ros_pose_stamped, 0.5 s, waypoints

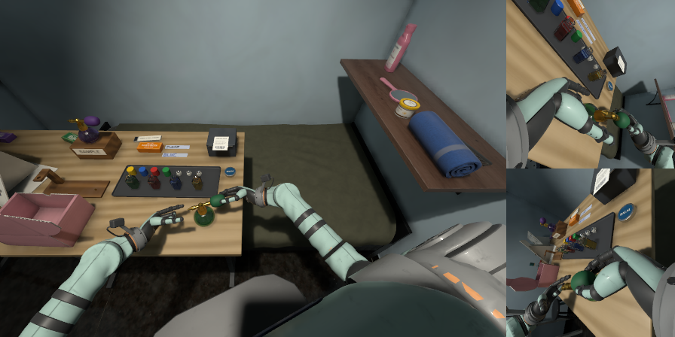R 429 -86 92, 1 100 5, 82 2 -57, 28, tips 13 16 105, 17 57 105, 4 58 105. L 430 43 96, -5 -100 0, -81 4 59, 58, tips 13 9 104, 13 -86 105, 5 -37 63. Base. Head -24 48. Camera 89 -32 651, 57 -27 -77, -41 -91 2
right_pose: {position: {x: 0.4291, y: -0.0856, z: 0.0924}, orientation: {x: -0.610, y: -0.317, z: -0.342, w: 0.641}}
right_gripper: {position: 0.0280}
right_thumb: {thumb_x: 0.0135, thumb_y: 0.0165, thumb_z: 0.1046}
right_index: {index_x: 0.0173, index_y: 0.0565, index_z: 0.1055}
right_middle: {middle_x: 0.0041, middle_y: 0.0575, middle_z: 0.1048}
left_pose: {position: {x: 0.4301, y: 0.0433, z: 0.0955}, orientation: {x: 0.623, y: -0.338, z: 0.303, w: 0.637}}
left_gripper: {position: 0.0575}
left_thumb: {thumb_x: 0.0128, thumb_y: 0.0090, thumb_z: 0.1036}
left_index: {index_x: 0.0131, index_y: -0.0858, index_z: 0.1045}
left_middle: {middle_x: 0.0051, middle_y: -0.0366, middle_z: 0.0628}
base: {forward: 0.0000, left: 0.0000, turn_left: 0.000}
head: {pan: -0.421, tilt: 0.837}

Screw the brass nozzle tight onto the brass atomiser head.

right_pose: {position: {x: 0.4293, y: -0.0855, z: 0.0924}, orientation: {x: -0.610, y: -0.316, z: -0.342, w: 0.641}}
right_gripper: {position: 0.0129}
right_thumb: {thumb_x: 0.0160, thumb_y: 0.0434, thumb_z: 0.0967}
right_index: {index_x: 0.0167, index_y: 0.0386, index_z: 0.0993}
right_middle: {middle_x: 0.0041, middle_y: 0.0487, middle_z: 0.1011}
left_pose: {position: {x: 0.4300, y: 0.0377, z: 0.0944}, orientation: {x: 0.671, y: -0.235, z: 0.191, w: 0.677}}
left_gripper: {position: 0.0253}
left_thumb: {thumb_x: 0.0131, thumb_y: -0.0129, thumb_z: 0.0908}
left_index: {index_x: 0.0142, index_y: -0.0600, index_z: 0.0917}
base: {forward: 0.0000, left: -0.0001, turn_left: 0.000}
head: {pan: -0.418, tilt: 0.836}
